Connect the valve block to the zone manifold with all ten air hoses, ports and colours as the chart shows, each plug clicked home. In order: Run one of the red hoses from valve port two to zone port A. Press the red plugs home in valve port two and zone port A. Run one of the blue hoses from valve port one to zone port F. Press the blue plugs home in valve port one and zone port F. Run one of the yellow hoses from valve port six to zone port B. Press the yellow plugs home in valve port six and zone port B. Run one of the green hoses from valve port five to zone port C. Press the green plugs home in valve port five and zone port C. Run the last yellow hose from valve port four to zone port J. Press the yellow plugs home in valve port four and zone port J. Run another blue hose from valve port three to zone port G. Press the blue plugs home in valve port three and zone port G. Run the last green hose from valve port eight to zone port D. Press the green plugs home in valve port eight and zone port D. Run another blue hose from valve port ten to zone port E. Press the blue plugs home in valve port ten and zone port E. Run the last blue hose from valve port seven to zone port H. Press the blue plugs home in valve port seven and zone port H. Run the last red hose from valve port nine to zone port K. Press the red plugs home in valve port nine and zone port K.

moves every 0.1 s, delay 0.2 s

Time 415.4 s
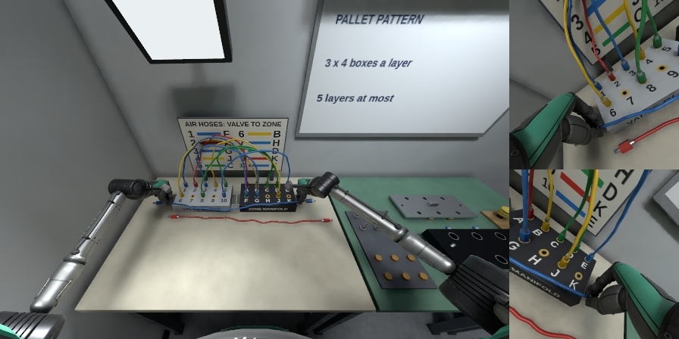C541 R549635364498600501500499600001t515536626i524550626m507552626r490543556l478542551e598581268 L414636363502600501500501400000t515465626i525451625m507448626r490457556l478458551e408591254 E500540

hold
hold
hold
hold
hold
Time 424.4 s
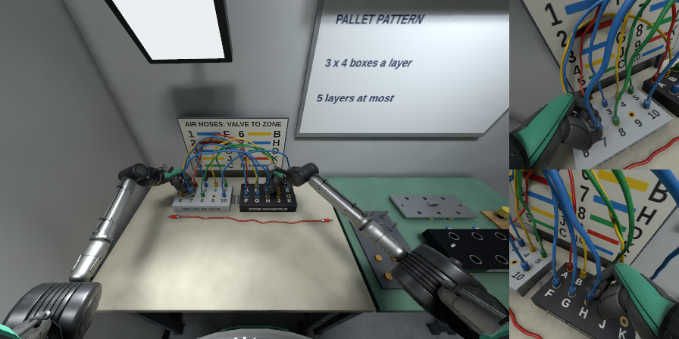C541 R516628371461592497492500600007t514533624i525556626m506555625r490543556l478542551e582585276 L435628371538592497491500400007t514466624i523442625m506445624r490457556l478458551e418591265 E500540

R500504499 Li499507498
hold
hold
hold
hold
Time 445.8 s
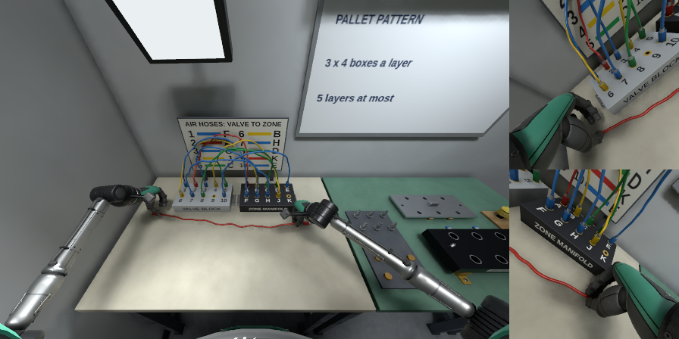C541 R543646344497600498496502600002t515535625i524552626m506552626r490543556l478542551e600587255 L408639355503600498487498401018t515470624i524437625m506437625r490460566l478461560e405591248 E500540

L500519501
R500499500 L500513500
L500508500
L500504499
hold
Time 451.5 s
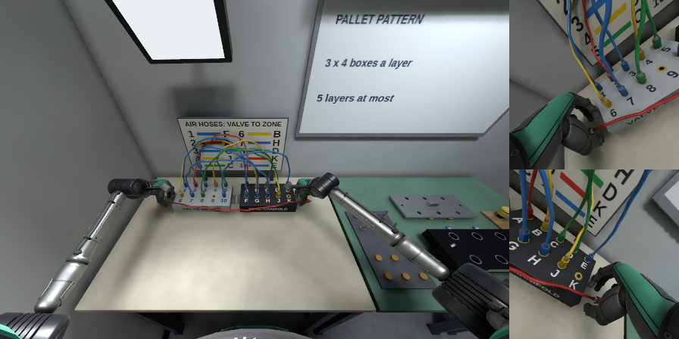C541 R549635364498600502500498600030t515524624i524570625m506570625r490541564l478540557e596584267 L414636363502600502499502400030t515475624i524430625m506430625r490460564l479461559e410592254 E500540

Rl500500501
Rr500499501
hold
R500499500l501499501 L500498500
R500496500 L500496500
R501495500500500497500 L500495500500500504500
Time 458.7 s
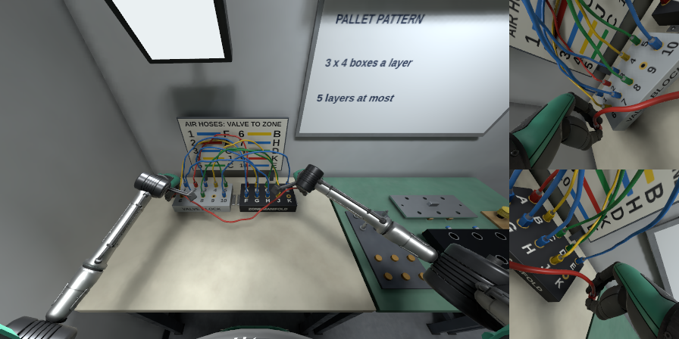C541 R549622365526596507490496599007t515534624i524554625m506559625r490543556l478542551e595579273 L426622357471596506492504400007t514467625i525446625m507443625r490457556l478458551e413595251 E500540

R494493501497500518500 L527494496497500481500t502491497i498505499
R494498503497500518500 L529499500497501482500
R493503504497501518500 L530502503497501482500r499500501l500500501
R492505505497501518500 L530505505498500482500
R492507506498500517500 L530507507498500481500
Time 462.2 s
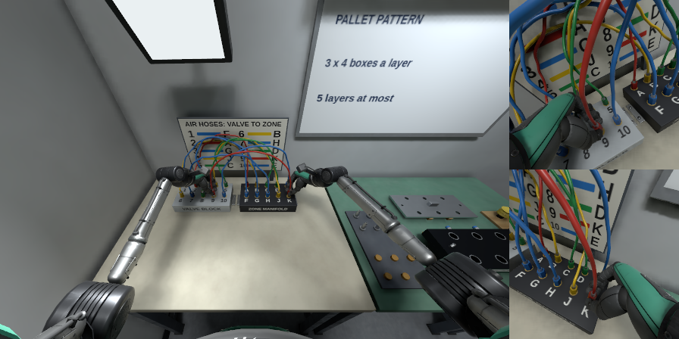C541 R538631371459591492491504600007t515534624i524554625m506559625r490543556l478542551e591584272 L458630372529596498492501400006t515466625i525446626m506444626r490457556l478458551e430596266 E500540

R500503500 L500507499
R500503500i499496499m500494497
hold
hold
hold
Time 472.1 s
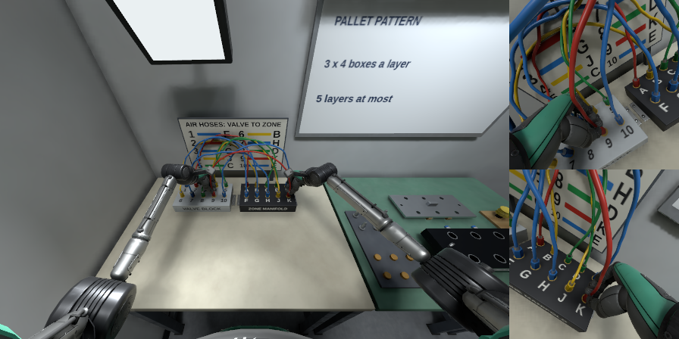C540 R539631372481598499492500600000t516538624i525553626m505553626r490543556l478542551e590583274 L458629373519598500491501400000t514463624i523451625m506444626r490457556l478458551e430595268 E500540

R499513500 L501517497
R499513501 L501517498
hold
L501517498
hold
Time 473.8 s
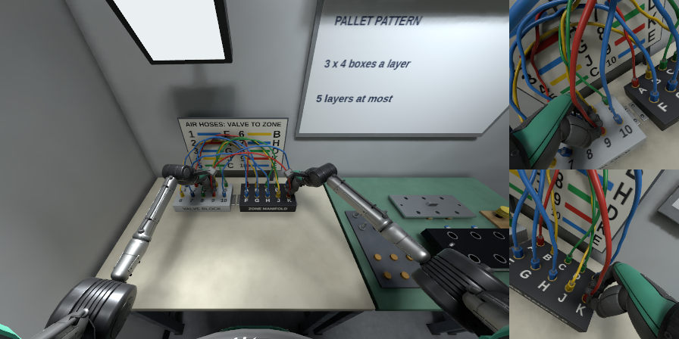C540 R539631373481598499492499600000t516538624i525553626m505552626r490543556l478542551e590583274 L459630373519598500492501400000t514463624i523451625m506444626r490457556l478458551e431595268 E500540

hold
hold
hold
hold
R498510499t501514495m501492496 L503507499t503483494i498506497m500512495
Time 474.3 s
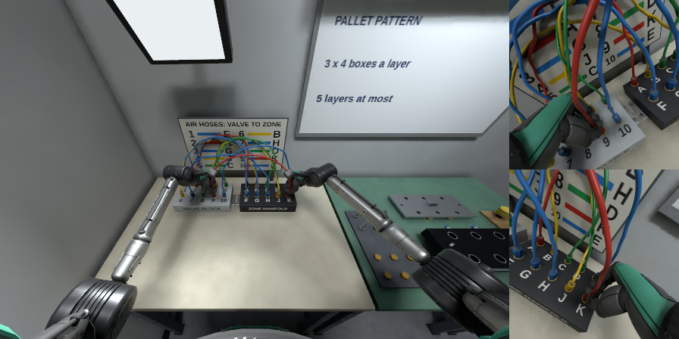C540 R539631372481598499492500600000t516538624i525553626m505552626r490543556l478542551e590583274 L459630373519598499492501400000t514463624i523451625m506444626r490457556l478458551e431595268 E500540

R498505500t501511496i497493497m501493496 L503502499t503487496i499504498m500510496
R498500500t500508498i497494498m501494497 L503498500t502489497
R497495500t499507498i497494498m500495497 L503495500t502491498i499503499m500509497
R497495500t499506498i498494498m500495498r499500501 L503494500t502492498i499502499m500508497r500500501l500500501
Rt499505498i498494498l501499501 Lt502492498r500501501
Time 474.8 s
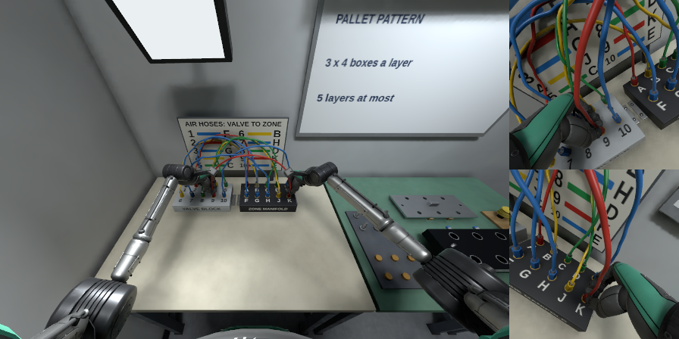C541 R539631371482598497492502600001t516538624i525554626m506553626r490543556l478542551e590583272 L459630371519598497492498400001t514464625i523451625m506444627r490457556l478458551e431595266 E500540

Rm500496498r500500502l501499502 Lt502492498r500501502l500501502
Rt500505499i498495498r500499502 Lt502493498i500501500m499507497r500501502
Rr500499502l500499502 L501497500r500501502l501501502
Rt500504499l501500501
Rt500501499i499499499m501500499r500500502l500500502 Lt502497499i501497501m500503498r500500502l501500502
Rt500495500i500505500m501507500r500498503l501498503 Lt502504499i501489501m500496498r500502503l500500502
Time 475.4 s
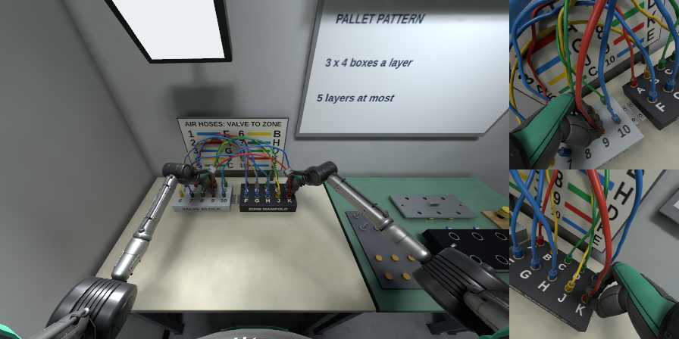C541 R539631371482598497492502600002t516537624i525554626m506553626r490541559l478541554e590583273 L459629371519598496491498400001t514463625i523452625m506444627r490458559l479460553e431595267 E500540

Rt499492500i500511500m501512499r500499506l501498504 Lt501508500i500489500m500491499r500501506l500501505
Rt499492501i500511500m500512500l500499503 Lt501508500i500487500m500489499r500501506
Rt500495500i499507499l500500502 Li500491500m500490500l500501504
Ri499502499m500503500r500500502l500500502 Lm501493499
Lr499500502
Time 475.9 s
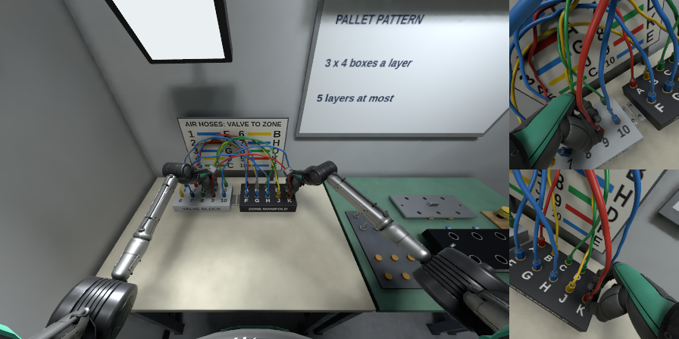C541 R539630371481598497492501600022t515529625i525566626m506565625r490540565l478539558e590583273 L460629372520598497492498400020t515471625i524437625m506436625r490460565l479461559e431595267 E500540

Rm500499500 Lm501497500
R503498500 L497498501
R505495501 L494495501m500499501
R509492501 L489491501m500500501
R512489499 L486489499500500501500r500499500
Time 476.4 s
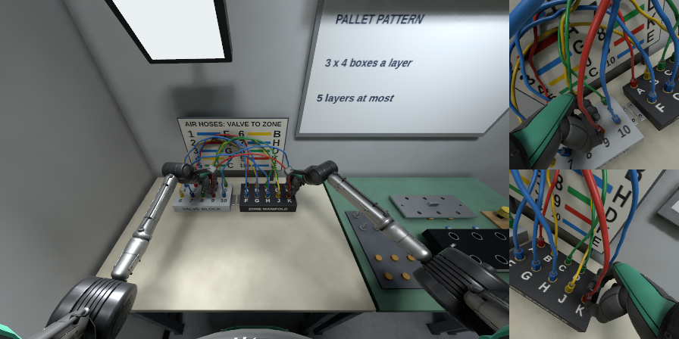C541 R540629371481598497492501600022t515528624i524565625m506565625r490540566l479539559e591583273 L458628372520598497491498400023t515472625i524435625m507432625r490460567l478461560e431595267 E500540

R512486491500500498500 L486487492500500502500m500500501r500500499
R510486482500500496500 L490488482499500504500m500501500
R507487469500500495500 L494489468500500505500
R504491457500500494500 L498492457500500506500m499501500
R502494450500500494500 L496495449499500506500m499501500
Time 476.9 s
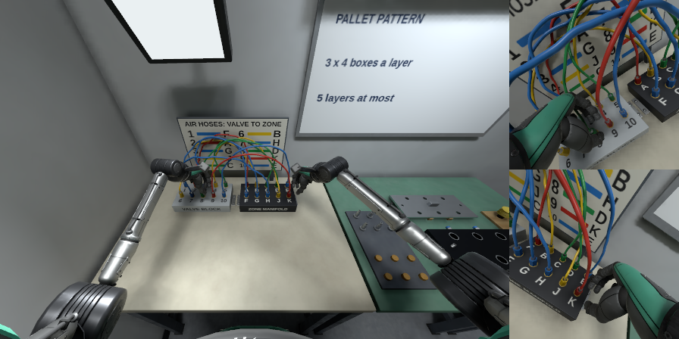C541 R545623364486599498492501600022t515528624i524565625m506565625r490540566l479539559e598581268 L453622364515599497492498400023t515472625i524435625m507433626r490460566l478461560e426596262 E500540

R502496448499500495500e526493472 L492496447499500505500
R502496449499500497500 L484496448499500503500
R502496451 L478496451499501502500
R502496454499499499500 L474496454
R502496458 L475496458
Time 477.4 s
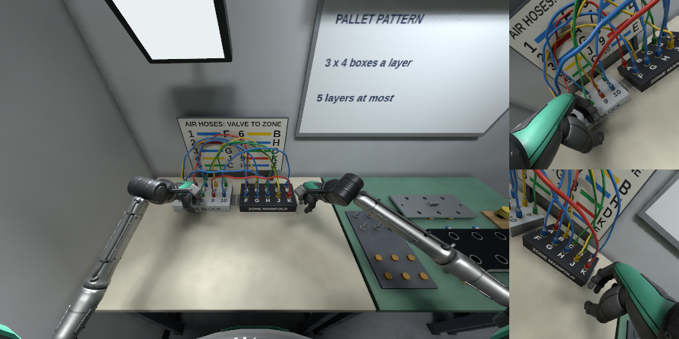C541 R546620339493600498492501600022t515528624i524565625m506565625r490540566l479539559e611577253 L446619339508600497492498400022t515472625i524435625m506434626r490460566l478461560e417599240 E500540

R502497467 L480497467
R501498478 L486498478
R501499490 L493500489
hold
hold
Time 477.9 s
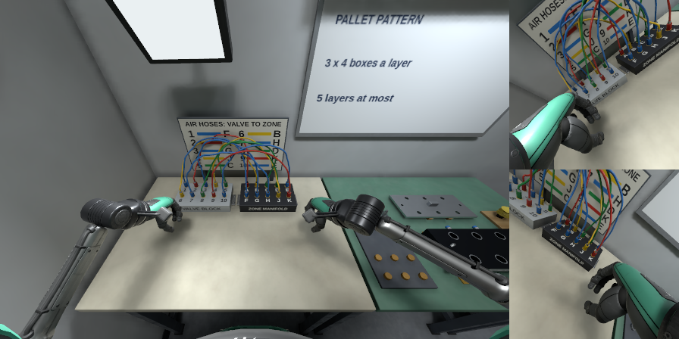C541 R547618324493600498492502600022t515528624i524565625m506565625r490540566l479539559e618571244 L437618324508600497492498400022t515472625i524435625m506434626r490460566l478461560e412597224 E500540

hold
hold
hold
hold
hold
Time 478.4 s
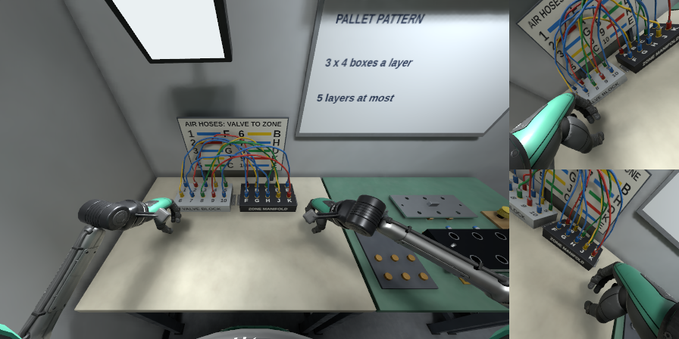C541 R547618324493600497492502600022t515528624i524565625m506565625r490540566l479539559e618571244 L437618324508600496492497400022t515472625i524435625m506434626r490460566l478461560e412597224 E500540

hold
hold
hold
hold
hold
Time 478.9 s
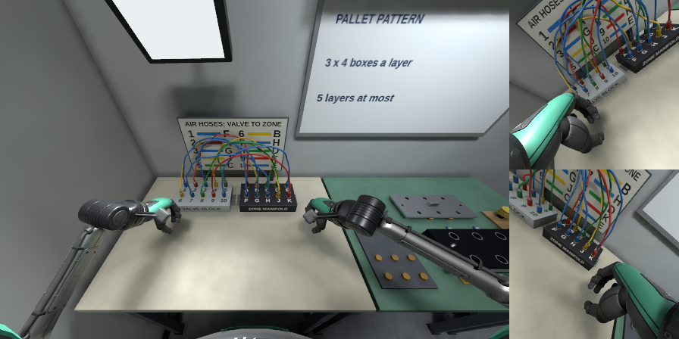C541 R547618324493600497492502600022t515528624i524565625m506565625r490540566l479539559e618571244 L437618324508600496492497400022t515472625i524435625m506434626r490460566l478461560e411597224 E500540

hold
hold
hold
hold
hold
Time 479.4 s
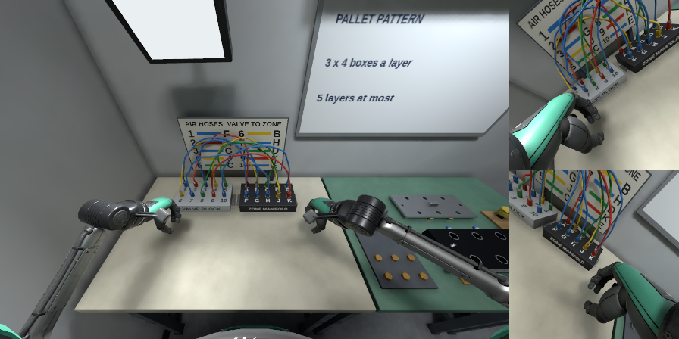C541 R547618324493600497492502600022t515528624i524565625m506565625r490540566l479539559e618571244 L437618324508600496492497400022t515472625i524435625m506434626r490460566l478461560e411597224 E500540

hold
hold
hold
hold
hold
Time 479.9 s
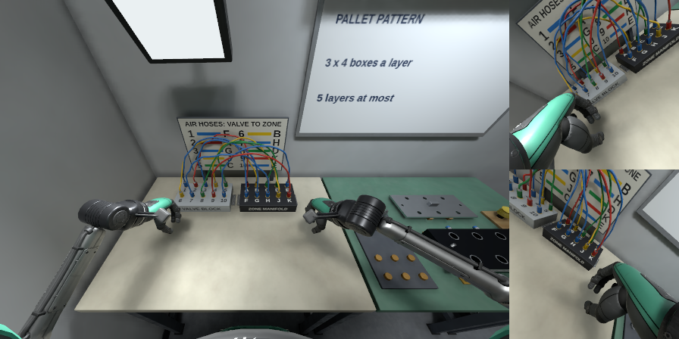C541 R547618324493600497492502600022t515528624i524565625m506565625r490540566l479539559e618571244 L437618324508600496492497400022t515472625i524435625m506434626r490460566l478461560e411597224 E500540

done
